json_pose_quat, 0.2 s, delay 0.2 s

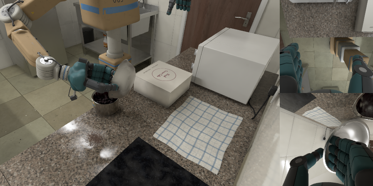R 455 -438 228, 71 64 -29, -70 69 -20, 10, tips 0 -18 179, 43 18 182, 14 18 182, -14 18 182, -43 18 182. L 281 337 385, 0 0 -100, 0 -100 0, 156, tips 0 97 180, 43 -93 183, 14 -93 183, -14 -93 183, -43 -93 183. Camera 936 -856 671, -49 62 -61, 77 64 3
{"right": {"position": [0.455, -0.438, 0.228], "rotation": [0.574, -0.363, 0.718, 0.153], "gripper": 0.010, "thumb": [0.000, -0.018, 0.179], "index": [0.043, 0.018, 0.182], "middle": [0.014, 0.018, 0.182], "ring": [-0.014, 0.018, 0.182], "little": [-0.043, 0.018, 0.182]}, "left": {"position": [0.281, 0.337, 0.385], "rotation": [0.001, -1.000, 0.000, 0.001], "gripper": 0.156, "thumb": [0.000, 0.097, 0.180], "index": [0.043, -0.093, 0.183], "middle": [0.014, -0.093, 0.183], "ring": [-0.014, -0.093, 0.183], "little": [-0.043, -0.093, 0.183]}}

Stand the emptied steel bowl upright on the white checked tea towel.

{"right": {"position": [0.498, -0.420, 0.212], "rotation": [0.512, -0.301, 0.780, 0.199], "gripper": 0.000, "thumb": [0.000, 0.003, 0.170], "index": [0.043, 0.007, 0.178], "middle": [0.014, 0.009, 0.179], "ring": [-0.014, 0.009, 0.179], "little": [-0.043, 0.006, 0.178]}, "left": {"position": [0.281, 0.336, 0.385], "rotation": [0.001, -1.000, 0.000, 0.002]}}
